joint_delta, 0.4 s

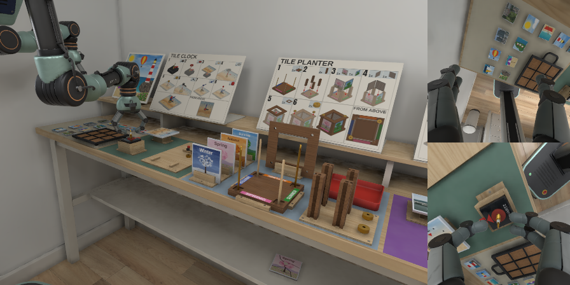R joints 1 2 99 2 -100 -135, 425 -249 892, 1 0 -100, -71 70 0, 33, tips 0 -26 130, 12 24 131, -12 24 131. L joints 44 -9 62 -7 -107 94, 625 161 1045, 0 0 -100, 0 -100 0, 126, tips 0 75 145, 12 -74 147, -12 -74 147. Torso joints 872. Base. Camera -519 -833 1207, 92 24 -31, 26 -96 4

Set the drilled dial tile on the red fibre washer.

R581524433524486539556t500470515i500532516m500532516 L502500496500502500500 B500500500
